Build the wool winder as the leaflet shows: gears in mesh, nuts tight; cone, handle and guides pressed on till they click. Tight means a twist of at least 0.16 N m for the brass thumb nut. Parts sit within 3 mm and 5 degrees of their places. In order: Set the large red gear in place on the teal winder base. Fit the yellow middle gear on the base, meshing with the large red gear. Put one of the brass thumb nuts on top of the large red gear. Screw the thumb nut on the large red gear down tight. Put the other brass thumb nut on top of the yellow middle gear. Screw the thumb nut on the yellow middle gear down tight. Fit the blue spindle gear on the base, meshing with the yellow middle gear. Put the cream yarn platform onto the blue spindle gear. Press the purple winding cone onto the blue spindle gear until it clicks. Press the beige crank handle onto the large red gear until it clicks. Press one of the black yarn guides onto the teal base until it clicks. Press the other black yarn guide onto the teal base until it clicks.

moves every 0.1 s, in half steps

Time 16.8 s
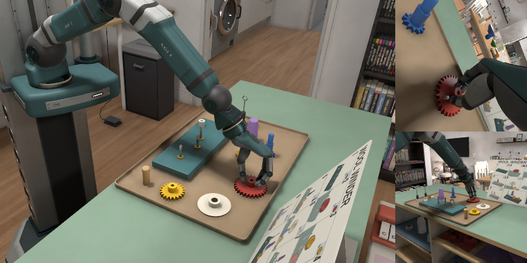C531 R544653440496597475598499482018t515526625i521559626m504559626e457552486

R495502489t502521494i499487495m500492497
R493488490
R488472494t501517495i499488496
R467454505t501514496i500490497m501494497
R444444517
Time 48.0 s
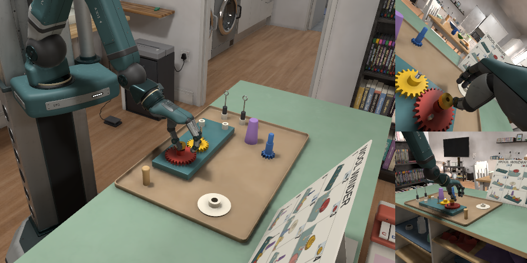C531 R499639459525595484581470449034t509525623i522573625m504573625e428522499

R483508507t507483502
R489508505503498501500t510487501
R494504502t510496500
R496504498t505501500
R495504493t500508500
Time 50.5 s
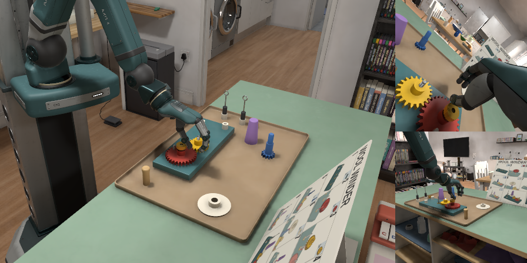C531 R505639460525596485582471451031t517528623i522573625m504573625e430524498

R491504477502502499500t499491501
R488506479502502499500t497490501
R485506481500502500500t496489501
R481506486t496488501
R479506490500502500500t495487501
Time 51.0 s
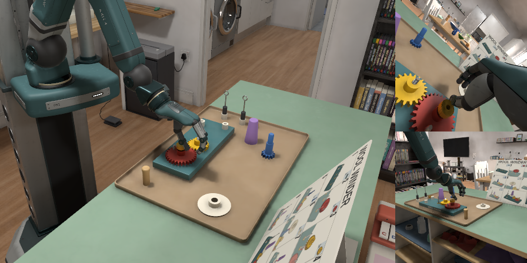C531 R504639457525596484581471449031t516527623i522573625m504573625e430524498

R477508494t496486501
R474508498t498484502
R475508503t500482502
R477508506t503482502
R482508505t506485501
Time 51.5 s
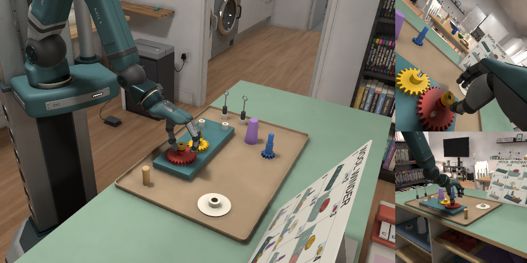C531 R499640459525596484581471449046t509512625i522573625m504573625e428523498

R487504502t509493500
R489504502500498500500t507500500
R492504503t502508500
R498504504501496502500t499511500
R501502502
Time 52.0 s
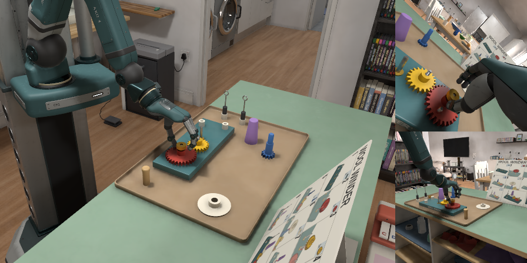C531 R498640463524596485582471450043t515515625i522573625m504573625e427522500

R506502498500496500500t499506499
R509504496t501506499
R513504494502498499500t501507499
R513502491502498499500t501509499
R515502487t502510499
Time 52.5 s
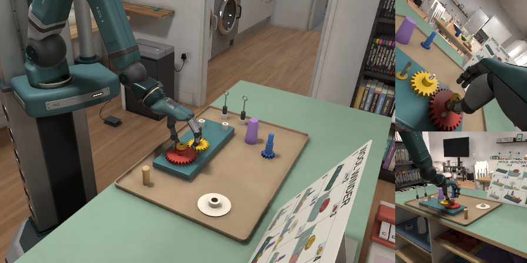C531 R500640464525596485583471452044t515514625i522573625m504573625e428522500

R518502483t501512499
R519502478t500514499
R517504476t497515499
R514504474t494515498
R509502474t491511498
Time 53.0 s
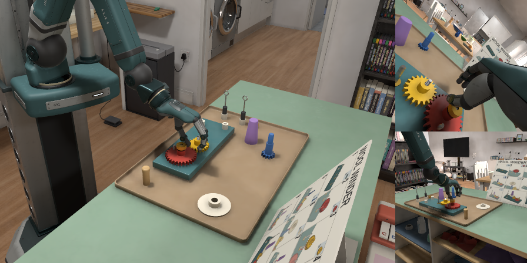C531 R504640462525596485582471451031t521528624i522573625m504573625e430524499

R505502475500500500500t490505499
R500504476t493499500
R496504476500502500500t496496501
R494504477t498494501
R491504480500502500500t500492501
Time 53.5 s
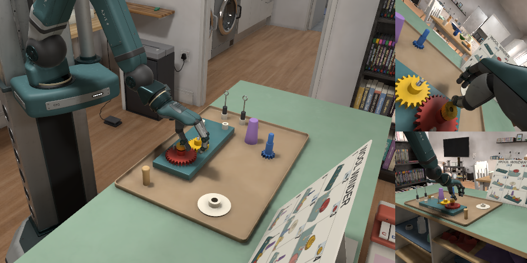C531 R505640458525596485582471450030t512528623i522573625m504573625e430524498

R486504483500502500500t500492501
R483504485t500491501
R478504489500502500500t500489501
R478506493t501488501
R476506497t502486501
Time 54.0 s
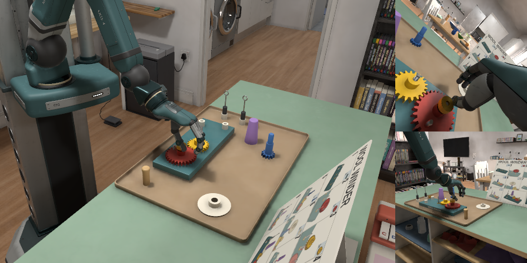C531 R502640457525596484581470449030t511528623i522573625m504573625e429523498

R477506501t503484501
R478506503t505483502
R480508506t507483502
R485508506t510487502
R491504504502498499500t511495501
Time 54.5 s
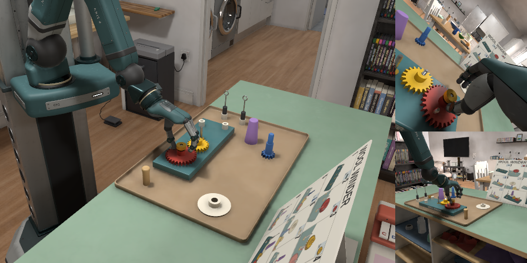C531 R498640461524596484581471449048t516510625i522573625m504573625e427522499

R494502502t506501500
R497502502t499508500
R501504502501496502500t496510500
R504504499
R507504495500496500500t498506499
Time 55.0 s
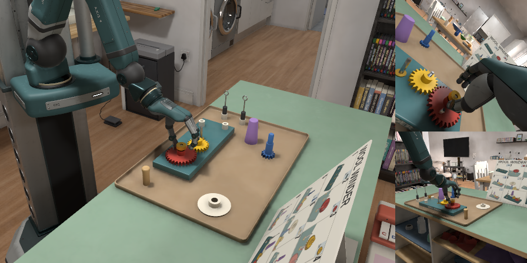C531 R498640464524596485582471451043t515516625i522573625m504573625e427522500

R505502494t500507499
Rt501508499
Rt501509499
Rt502510499
Rt502510499
